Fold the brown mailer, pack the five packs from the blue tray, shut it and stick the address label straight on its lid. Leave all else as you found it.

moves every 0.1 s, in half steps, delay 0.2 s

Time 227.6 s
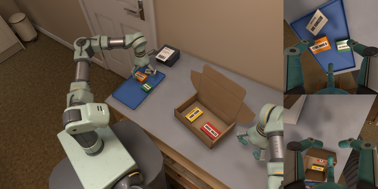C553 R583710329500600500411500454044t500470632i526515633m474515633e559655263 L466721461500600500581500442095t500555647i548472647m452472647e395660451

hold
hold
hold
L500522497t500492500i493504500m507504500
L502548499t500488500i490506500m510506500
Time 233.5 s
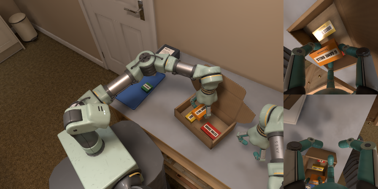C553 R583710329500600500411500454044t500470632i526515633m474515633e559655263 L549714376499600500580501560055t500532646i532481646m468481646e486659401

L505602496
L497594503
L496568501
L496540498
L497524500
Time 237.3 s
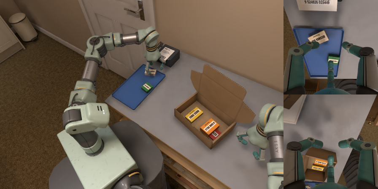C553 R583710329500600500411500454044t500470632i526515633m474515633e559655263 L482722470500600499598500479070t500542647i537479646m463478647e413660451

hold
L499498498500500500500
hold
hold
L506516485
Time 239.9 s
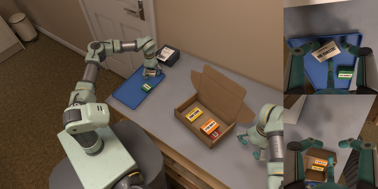C553 R583710329500600499411500454044t500470632i526515633m474515633e559655263 L481739471500600500597500475063t500538647i535480646m466480647e413668452

Lt500495500i496502500m504502500
Lt500495500i496502500m504502500
Lt500494500i496502500m504502500
Lt500494500i496502500m504502500
Lt500494500i496502500m504502500
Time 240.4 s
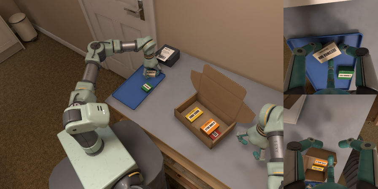C553 R583710329500600499411500454044t500470632i526515633m474515633e559655263 L481739470500600500597500475048t500530647i529483646m472484647e413668452

Lt500494500i496502500m504502500
Lt500499500i501500500m504502500
Lt500496498i495503498m505503498
Lt500492496i489507496m510505496
hold
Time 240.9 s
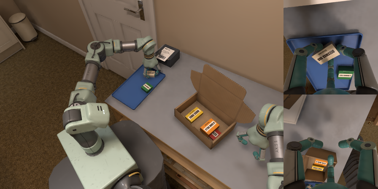C553 R583710329500600499411500454044t500470632i526515633m474515633e559655263 L481739470500600500597500475043t500526647i528484647m475485647e413668452

Li488506496
Lt500492497i487507495m510505496
Lt500491497i486508495m512506495
Li485508495m513506495
hold
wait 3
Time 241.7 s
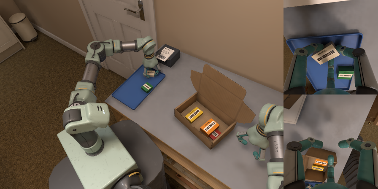C553 R583710329500600499411500454044t500470632i526515633m474515633e559655263 L481739471500600500597500475040t500524646i527485646m476486646e413668452

hold
L497496497
L497486497
L497470497
L499440498
L499416498
L499426498
hold
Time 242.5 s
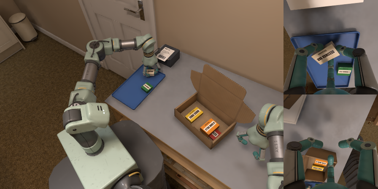C553 R583710329500600499411500454044t500470632i526515633m474515633e559655263 L481732470500600500597500475040t500524646i527485646m476486646e412665452

hold
hold
hold
hold
L525466458500482500500
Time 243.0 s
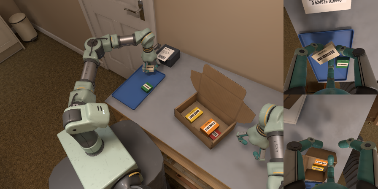C553 R583710329500600499411500454044t500470632i526515633m474515633e559655263 L481726470500600500597500475040t500524646i527485646m476486646e412662452

L554438418500462500500
L581430378500448500500i485507494m513505495
L591444359501440502500
L595464351501440502500
L596478350500438500500
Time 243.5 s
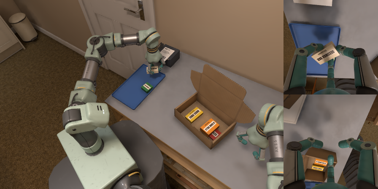C553 R583710329500600499411500454044t500470632i526515633m474515633e559655263 L492717455500600500600500498040t500524646i527485646m476486646e421658450

L595484348499438498500
L596488347499438498500
L598490348500440500500
L600492349500446500500
L603496352500462500500
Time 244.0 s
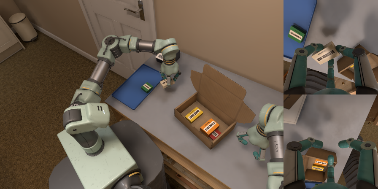C553 R583710329500600499411500454044t500470632i526515633m474515633e559655263 L512714425500600501592500540040t500524646i527485646m476486646e444657443

L604498353499478498500
L606502355
L599508363
L571534401i484508494m514504495
L536562446
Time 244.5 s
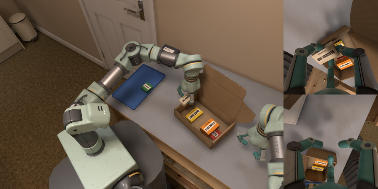C553 R583710329500600500411500454044t500470632i526515633m474515633e559655263 L534715395499600500583500555040t500524646i527485646m476486646e470657424

L510586484
L499594498i485507494
L496574501
L497548500
L497528500
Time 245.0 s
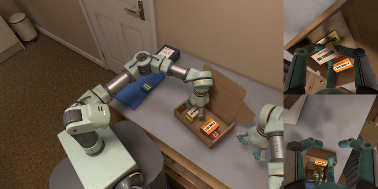C553 R583710329500600499411500454044t500470632i526515633m474515633e559655263 L539731388500600500583500555040t500524646i527485646m476485646e476668420

L497520500
hold
hold
hold
hold
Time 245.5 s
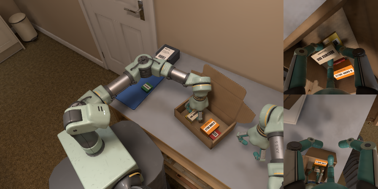C553 R583710329500600500411500454044t500470632i526515633m474515633e559655263 L539735388500600500583500555039t500524646i527485646m476485646e476671420

hold
hold
L496500501
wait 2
L496498501t500496499i492503498m507503498
Lt500499500i500500501m501500500
L497496503t500501500i501499500m499499500
L497486503t500503500i502499500m498498500
L497444503500492500500t500504500i503498500m497498500
L491398505500482500500t500511500i507496500m493496500e493444498
L468382524500460500500t500518500i514492500m486492500e473442520
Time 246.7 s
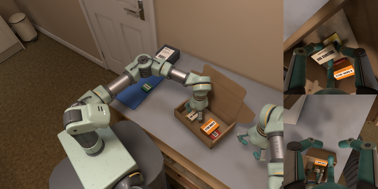C553 R583710329500600500411500454044t500470632i526515633m474515633e559655263 L538733389500600500583500556046t500527646i529483647m473484646e476669420

L438400547500438500500t500519500i514492500m486492500e446454548
L408442574500422500500i508495500
L391478591500414500500
L382500599500412500500
L377510600498412501500t500501500m499500500
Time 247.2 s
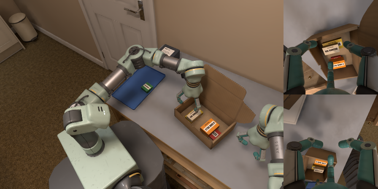C553 R583710329500600500411500454044t500470632i526515633m474515633e559655263 L527716399500600500553500585081t500548646i543475647m459476646e464661431

L376512598500412500500
L376512598500412500500
L376512601501412502500
L376512601498414501500
L377512600498414501500
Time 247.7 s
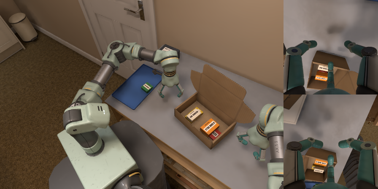C553 R583710329500600500411500454044t500470632i526515633m474515633e559655263 L502719419501600500494500600082t500549646i542475647m458476646e437666447

L377512600500414500500
L376514601501422502500
L380512597501434502500
L413508570501458502500
L450504537
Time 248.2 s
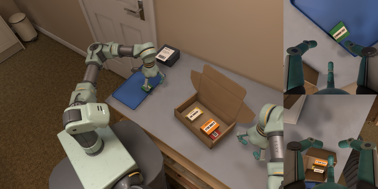C553 R583710329500600500411500454044t500470632i526515633m474515633e559655263 L477722440500600500441500580082t500549646i542475647m458476646e408671453

hold
L496498501
hold
L499496498500500500500
L499510498500498500500
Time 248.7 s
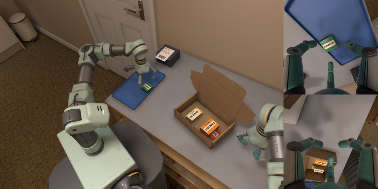C553 R583710329500600499411500454044t500470632i526515633m474515633e559655263 L471722445500600500434500575082t500549646i542475647m458476646e402672453

L499534498500496500500
L499558498500496500500
L499570498500494500500
L497568497
L497556497
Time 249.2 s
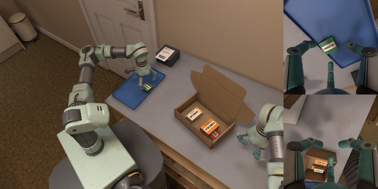C553 R583710329500600499411500454044t500470632i526515633m474515633e559655263 L471730445500600500432500573082t500549646i542475647m458476646e402676453

L497538497
hold
L499506498
hold
hold
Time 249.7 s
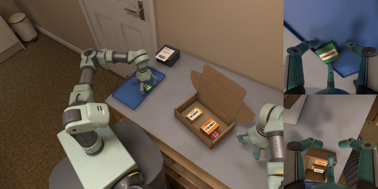C553 R583710329500600499411500454044t500470632i526515633m474515633e559655263 L471738444500600500431500572082t500549646i542475647m458476646e401680453

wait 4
L500496497
hold
hold
Lt500492500i493504500m507504500
L499498498t500488500i490506500m510506500
Lt500488500i490506500m510506500
Lt500488500i489506500m510506500
